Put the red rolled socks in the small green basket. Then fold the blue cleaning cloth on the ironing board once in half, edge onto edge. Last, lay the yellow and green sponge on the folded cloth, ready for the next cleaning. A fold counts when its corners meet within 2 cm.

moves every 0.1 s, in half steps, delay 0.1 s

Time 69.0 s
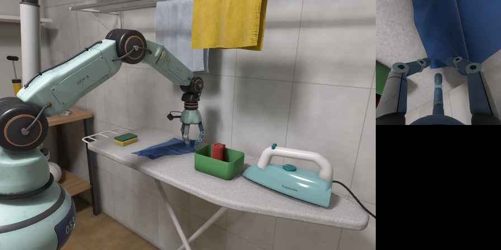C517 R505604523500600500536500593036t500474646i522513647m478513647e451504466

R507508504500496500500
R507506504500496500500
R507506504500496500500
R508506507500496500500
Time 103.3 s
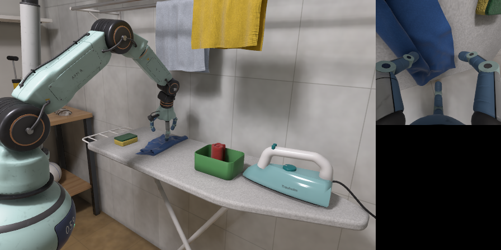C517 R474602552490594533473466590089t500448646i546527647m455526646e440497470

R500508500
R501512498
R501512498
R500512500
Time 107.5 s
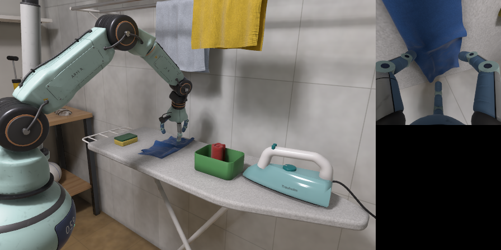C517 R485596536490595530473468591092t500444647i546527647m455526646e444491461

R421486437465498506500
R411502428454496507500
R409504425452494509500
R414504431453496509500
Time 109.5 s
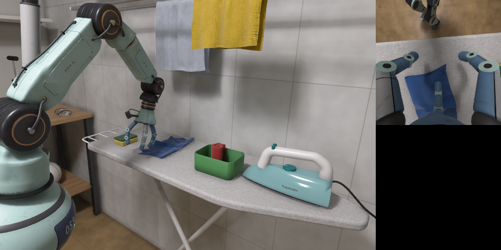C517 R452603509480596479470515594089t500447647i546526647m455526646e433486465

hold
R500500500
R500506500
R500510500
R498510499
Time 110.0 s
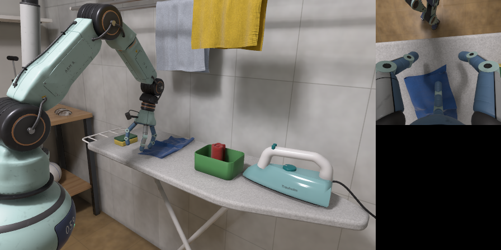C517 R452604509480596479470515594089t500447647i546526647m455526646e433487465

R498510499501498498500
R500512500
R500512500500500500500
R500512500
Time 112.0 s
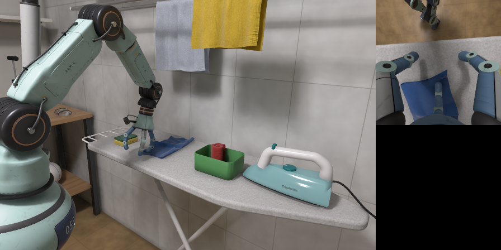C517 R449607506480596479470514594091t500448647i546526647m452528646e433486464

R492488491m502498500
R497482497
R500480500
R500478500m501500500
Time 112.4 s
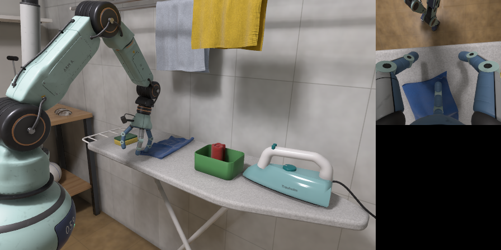C517 R448605505480596479470514594090t500448647i546526647m454526646e432484463

R500478500
R500478500
R500480500
R499488502
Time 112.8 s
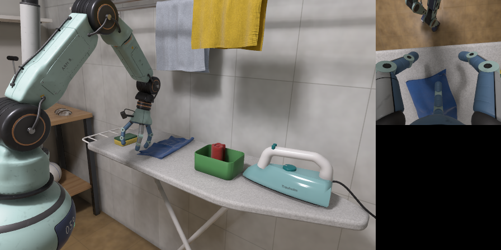C517 R448600505480596479470514594089t500448647i546526647m454526646e431482461

hold
R500500500
hold
R502500501
R509496513499506496500
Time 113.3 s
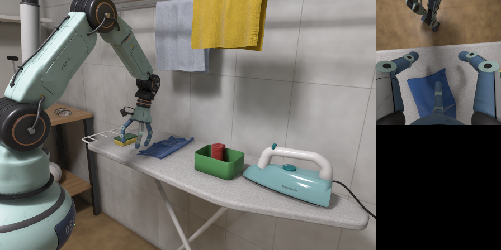C517 R448599505480596479470514594089t500448647i546526647m454526646e431482461

R517492528498514491500
R526486547499526483500
R536480561499536475500
R540482568500544471500
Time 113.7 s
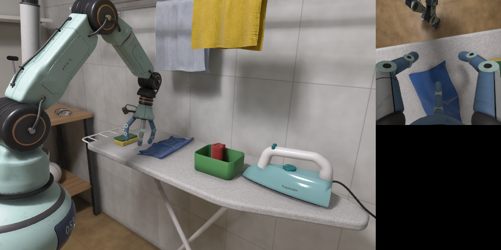C517 R453596512486597480485518597089t500448647i546526647m454526646e430484464

R540490570501548469500
R540496570505552468500
R538502568508552467500
R537506565510552467500
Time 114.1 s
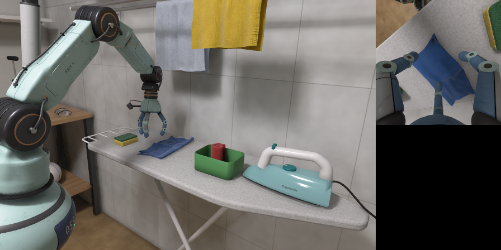C517 R463595527502599484526515595089t500448647i546527647m454526646e430490471

R537508565512552468500
R538510568515552469500
R541514573517552470500
R542520571519548472500
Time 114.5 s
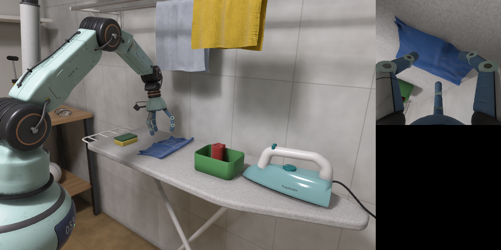C517 R472596542519597488562498578089t500448647i546527647m454526646e429499479

R538524568518542474500
R532522553514530481500
R522518538510518488500
R513512519506510493500
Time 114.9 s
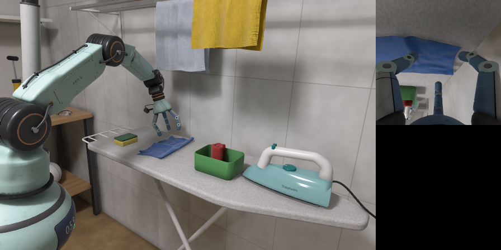C517 R480601555532594491580479557089t500448647i546526647m454526646e430511487

R505504506
hold
hold
R491496487499496504500
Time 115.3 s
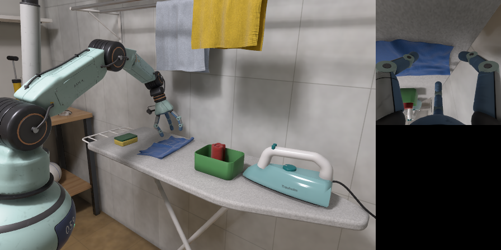C517 R482601557533594491581476554089t500448647i546526647m454526646e430512487

R481488473498492508500
R469480457496484513500
R457476441493476523500
R449482427491468531500
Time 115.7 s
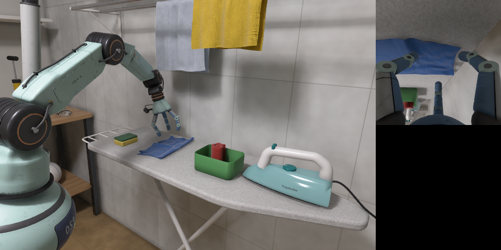C517 R476599550527596492577484562089t500448647i546526647m454526646e429500480

R443490419491462537500
R439496417494458540500
R441502418496458541500
R441506416498456541500
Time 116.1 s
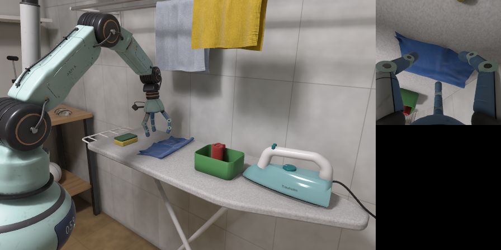C517 R462597533503600493558504582089t500448647i546526647m454526646e430488469

R441510416501458540500
R445516425504464535500
R451522433504472528500
R464522452502480521500
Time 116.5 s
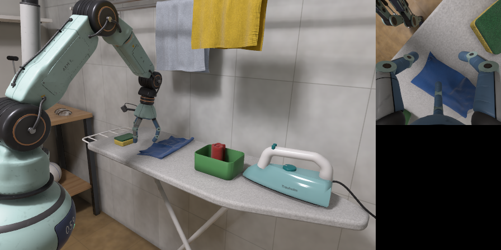C517 R449600516479598493529513595089t500448647i546526647m454526646e431483461

R476518468500488513500
R488510484500494506500
hold
hold
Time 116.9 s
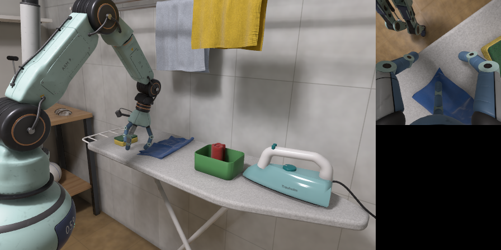C517 R444603510472596492520514597089t500448647i546526647m454526646e432482460

hold
R501504502
R499508502500502500500
R499510502
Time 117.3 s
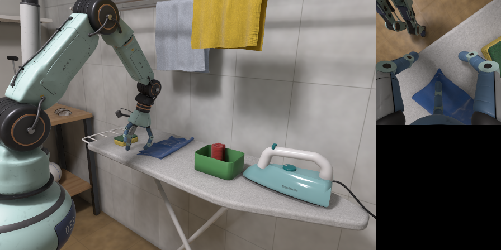C517 R444604510472596492521514597089t500448647i546526647m454526646e432483461

R500510500
R500512500
R500512500
R499512502
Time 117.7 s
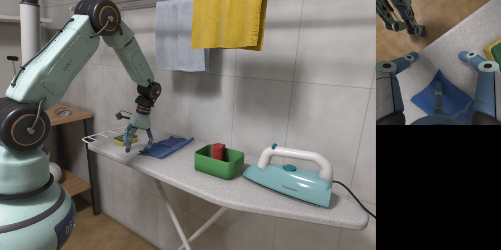C517 R444606510472596492521514597089t500448647i546526647m454526646e433484462

R499512502
R500510500
R500510500
R500500500
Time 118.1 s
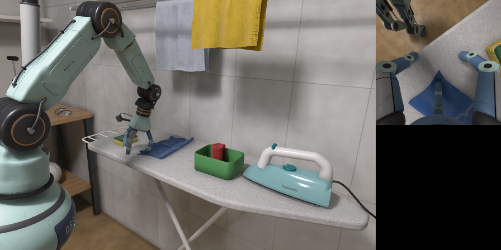C517 R444608511472596492521514597088t500448647i546526647m456526646e433485463

hold
Rm499501501
hold
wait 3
R498500499498500501500m499501500
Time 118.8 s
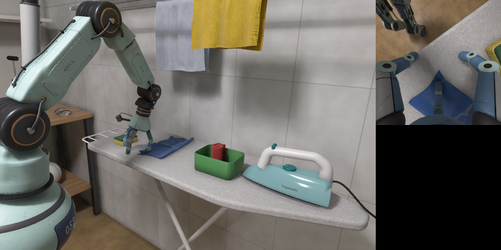C517 R444608511472596492521514597089t500448647i546526647m455526647e433485463

R492500498
R487502496m499500500
R483502495
R483502495
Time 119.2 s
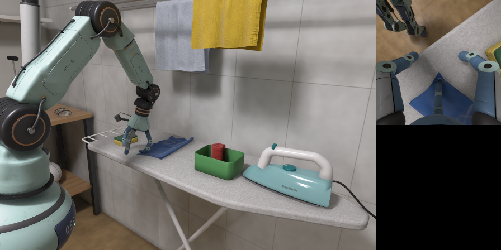C517 R442607510472596491521515597091t500448647i546526647m453527647e432484463

R483500495m501499500
R485496495
R490490497m502499500
R498486499
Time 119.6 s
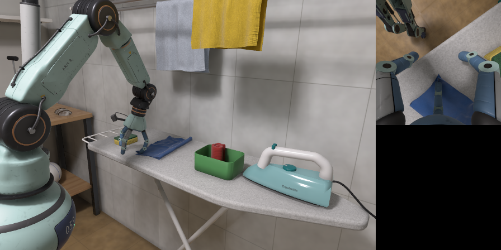C517 R439606509472596491521515597090t500448647i546526647m454527647e431483462

R500484500
R500482500
R500482500
R500482500
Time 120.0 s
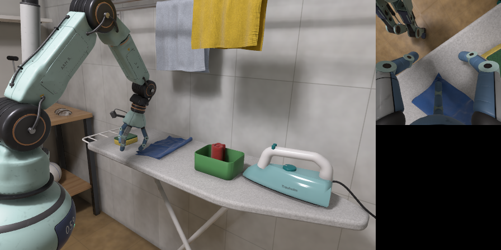C517 R439603509472596491521515597089t500448647i546526647m455526647e430481460

R500482500
R502482501
R502484501
R500486500
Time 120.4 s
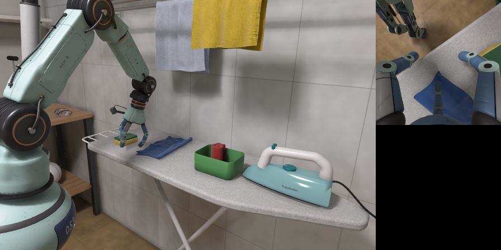C517 R439599509472596491521515597089t500448647i546526647m455526647e429479458

R498492499
R500496500
hold
hold
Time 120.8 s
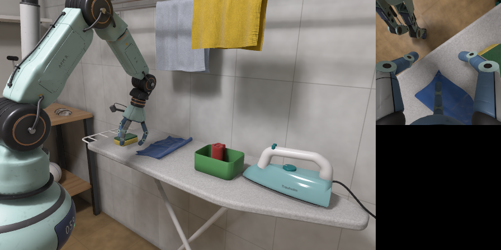C517 R439597509472595491521515597089t500448647i546526647m455526647e428479458

R495494515501506498500t500494500i504503500m495503500
R492486533500512494500
R487480557498524485500i504502500
R481480578497536480500
R477486591499544477500
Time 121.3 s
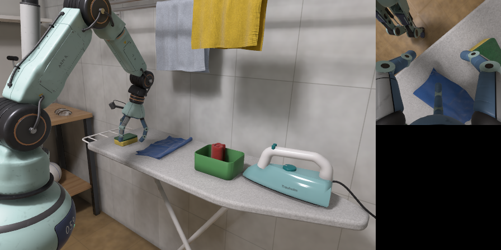C517 R438594518478597493535514592099t500442647i550529647m450529647e424479461

R476494595500550473500
R478500596503550476500
R480504588506544479500
R485504566505530485500
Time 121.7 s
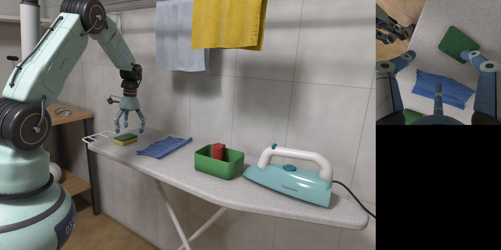C517 R434593539494600498567505574100t500442647i550529647m450529647e418484471

R489502545502518492500
R496500522503508497500
hold
hold
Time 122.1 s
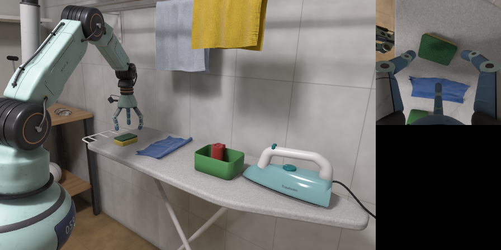C517 R432594548500600500576500565100t500442647i550529647m450529647e416487475

hold
R492510498500494500500
R485522495500486500500
R479534494500478500500
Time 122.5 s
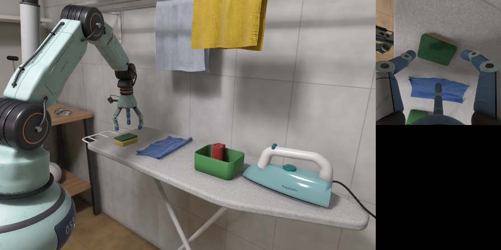C517 R431595547500600500574500568100t500442647i550529647m450529647e416487475

R479544494500476500500
R485552495500484500500
R492552498
R498540499
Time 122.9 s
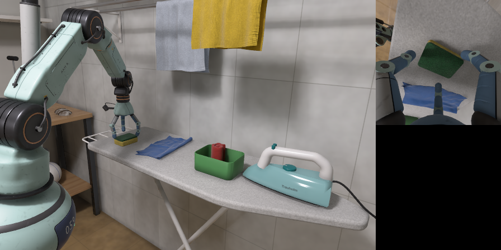C517 R427605546500600500564500577100t500442647i550529647m450529647e416491479

R500528500
R500514500
hold
hold
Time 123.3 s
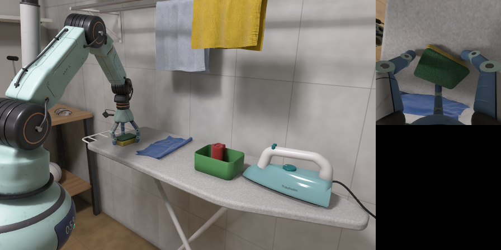C517 R427610546500600500564500577100t500442647i550529647m450529647e416492480

Rt500508500i495497500m505497500
Rt500514500i490494500m510494500
Ri490494500m510494500
Ri490494500m510494500
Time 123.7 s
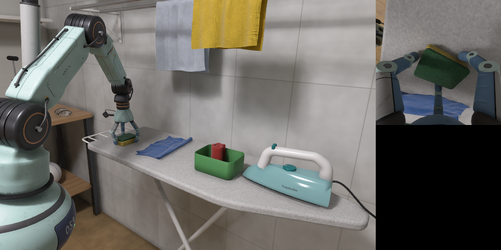C517 R427610546500600500564500577080t500453647i542524647m458524647e416492480

Rt500511500i490494500m510494500
Rt500511500i490494500m510494500
Rt500505499i494497499m506497499
Rt500509498i487493497m513493497
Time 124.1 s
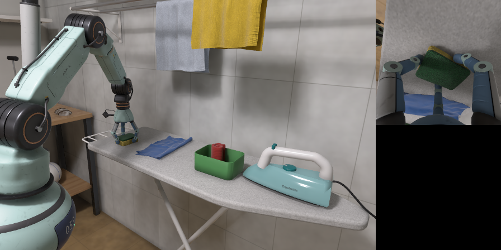C517 R427610546500600500564500577065t500461647i536520647m464520647e416492480

Rt500513496i483490495m517490495
hold
Rt500511497i486492496m514492496
Rt500510498i487493496
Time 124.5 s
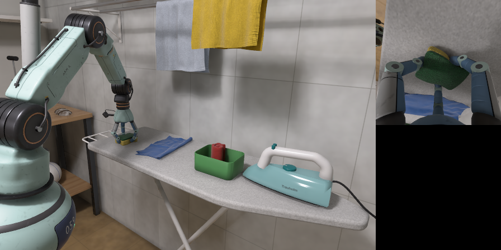C517 R427610546500600500564500577049t500467645i528516645m472516645e416492480

Ri489494497
Rt500507499i491496498m508496498
R500498500t500503500i495498499m505498499
R500484500t500502500i497499500m503499500
R504466499t500502500i498499500m502499500
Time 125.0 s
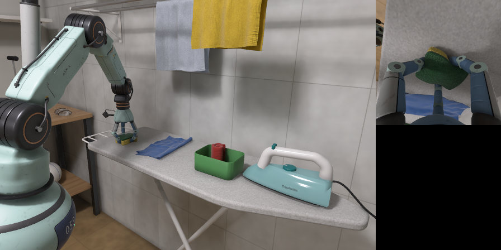C517 R427610546500600500564500577048t500468646i528516646m472516646e416492479

R518446495500498500500t500502500i498498500
R536436490500496500500t500502500m503498500
R561452483498494501500i497498499m503498499
R582476476498492501500t500502499m503498499
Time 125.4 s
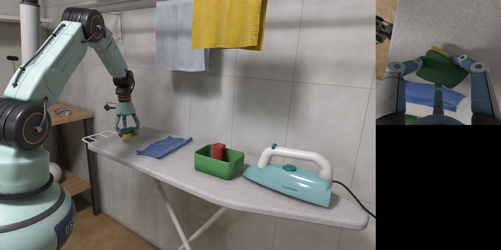C517 R433598545500600501562499578055t500466647i531518647m469518647e418487474

R593492475500492500500
R595498474500490500500i496498499m504498499
R594500471498490499500t500505499i494497499m506497499
R592504471498492499500t500508499i490495498m509495498
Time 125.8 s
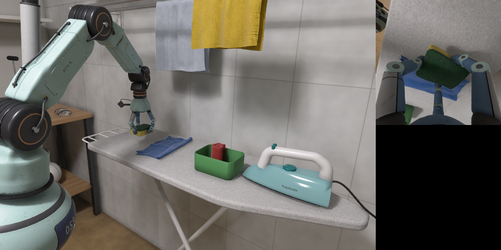C517 R453596538499600500556501583057t500464647i532519647m468518647e427488470

R589512474501494498500t500509498i489494497m511494497
R582524476501496498500
R559538484t500505499i493496498m507496498
R534550491t500503499i495497499m505497499
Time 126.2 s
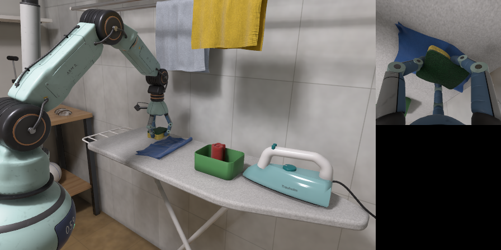C517 R471600532499600500553501585052t500467647i530518647m470517646e436492469

R514544496t500502499i496497499m504498499
R505532497i497498499m503498499
R500516500t500503499m503498499
hold
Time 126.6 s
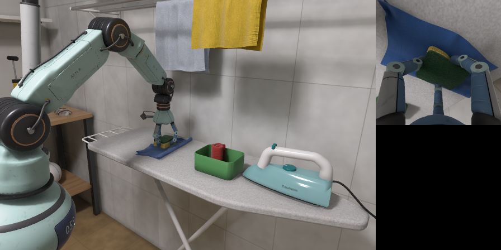C517 R475608531500600499553501585055t500465647i531518647m469518647e438496471

Rt500505499i494496499m506497499
R498500499t500506499i492495498m509495498
Rt500507499i491495498
Rt500500499i497498499m503499499
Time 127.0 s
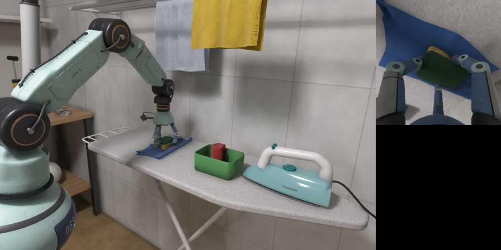C517 R474609531500600499553500585054t500466647i531518647m469518647e438496471

Rt500488500i508505500m491505500
Rt500480500i516509500m484509500
Rt500482500i515509500m485509500
Ri511507499m489507499
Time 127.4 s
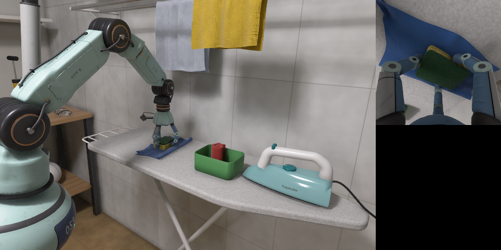C517 R474609531500600500553500585080t500451647i541524647m459523647e438496471

Rt500497499i504503499m495503499
Rm499501500
Rt500501500i499499500
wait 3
R500480500
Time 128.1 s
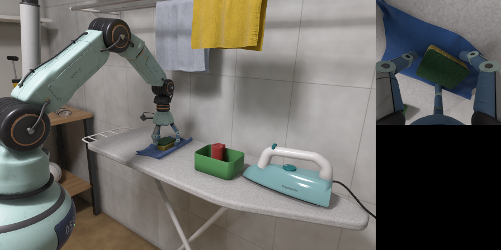C517 R474608531500600500553500585094t500445647i547527647m452528647e438496471

R501456498
R502426494
R501404488
R501400469
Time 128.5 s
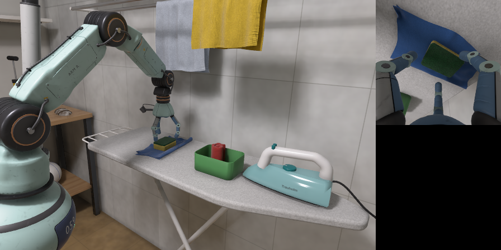C517 R474594530500600500553500585094t500445647i547527647m452528647e435488466

R503408455500498500500
R502432457
R501456467
R503482484
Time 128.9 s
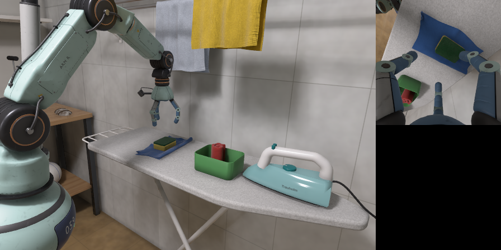C517 R475578521500600500552500585094t500445647i547527647m452528647e431479456

R502494494
hold
hold
hold
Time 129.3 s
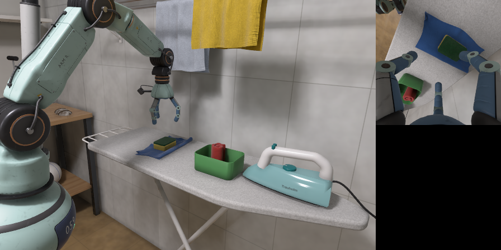C517 R475577521500600500552500585094t500445647i547527647m452528647e431478455

hold
hold
hold
hold
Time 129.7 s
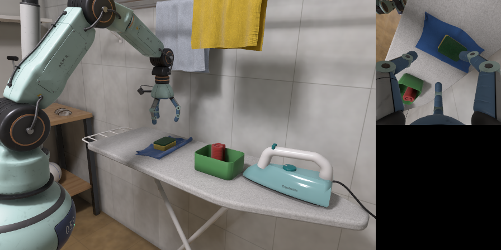C517 R475577521500600500552500585094t500445647i547527647m452528647e431478455

hold
hold
hold
hold
